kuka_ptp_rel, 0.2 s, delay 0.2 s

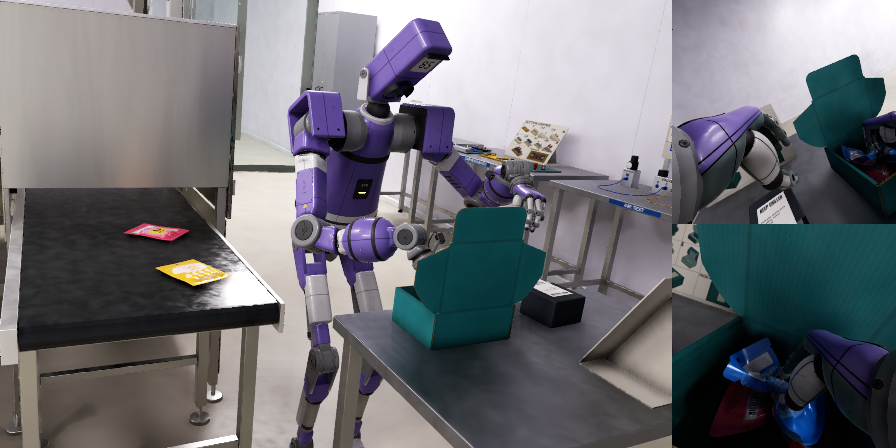R joints 53 12 -35 91 14 -61 44, 585 -6 46, 10 34 -93, 99 -1 11, 6, tips 17 29 124, 21 50 126, 4 49 124, -13 52 122. L joints 27 48 9 129 54 -57 20, 496 244 233, 38 -32 -87, -89 14 -44, 39, tips 15 -20 124, 24 -74 125, 6 -74 125, -10 -40 66. Torso joints 434. Base. Camera 1661 -908 612, -86 44 -26, 43 90 9

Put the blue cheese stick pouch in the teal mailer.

R: PTP_REL {A1 -0.03, A2 0.01, A3 0.01, A4 0.07, A5 -0.02, A6 -0.03, A7 0.01}
R: GRIP(44.5)
R: SET_thumb({thumb_x 0.2, thumb_y -2.1, thumb_z -0.7})
R: SET_index({index_x 0.3, index_y -1.0, index_z 0.1})
R: SET_middle({middle_x 0.8, middle_y 2.5, middle_z -1.1})
R: SET_ring({ring_x 1.2, ring_y 4.6, ring_z -1.0})
L: PTP_REL {A1 -0.06, A2 0.01, A3 0.06, A4 0.06, A5 0.01, A6 0.00, A7 0.01}
